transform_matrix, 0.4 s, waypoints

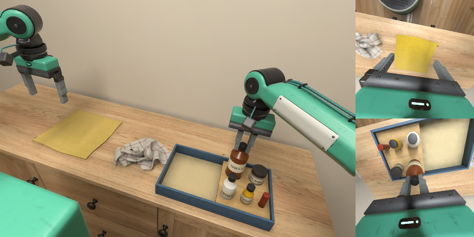R 567 -336 149, -1 0 -100, 0 100 0, 21. L 481 274 226, 0 0 -100, 0 100 0, 110. Base. Camera 71 -267 561, 78 22 -58, 32 -95 7
right matrix: -1.000 0.000 -0.006 0.567 0.000 1.000 0.000 -0.336 0.006 0.000 -1.000 0.149; gripper: 0.021
left matrix: -1.000 0.000 -0.002 0.481 0.000 1.000 0.000 0.274 0.002 0.000 -1.000 0.226; gripper: 0.110
base: 0.000 0.000 0.000

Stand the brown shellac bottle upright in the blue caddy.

right matrix: -1.000 0.000 -0.005 0.567 0.000 1.000 0.000 -0.337 0.005 0.000 -1.000 0.128; gripper: 0.017
left matrix: -1.000 0.000 -0.001 0.480 0.000 1.000 0.000 0.274 0.001 0.000 -1.000 0.226
